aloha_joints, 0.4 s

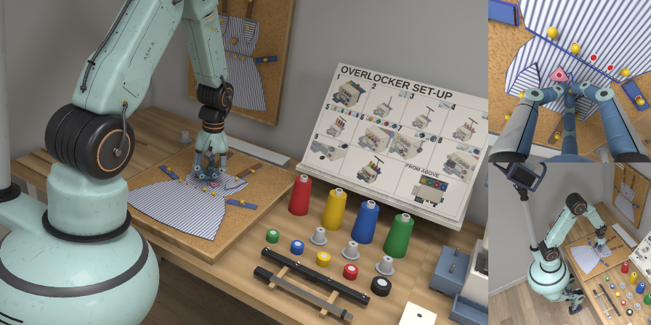R joints 1 26 123 0 23 -88, 377 -7 14, -1 0 -100, 4 100 0, 5, tips 0 -10 146, 9 5 146, -10 6 146. Torso joints 262. Base. Camera -525 -574 668, 78 40 -49, 50 -86 9
[0.014, 0.451, 2.154, -0.002, 0.395, -1.544, 0.04, 0.000, -0.010, 0.146, 0.009, 0.005, 0.146, -0.010, 0.006, 0.146, 0.262, 0.000, 0.000, 0.000]

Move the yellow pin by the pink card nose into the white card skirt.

[0.014, 0.403, 2.159, 0.001, 0.439, -1.546, 0.00, 0.000, -0.004, 0.143, 0.000, 0.001, 0.141, -0.001, 0.000, 0.141, 0.262, 0.000, 0.000, 0.000]
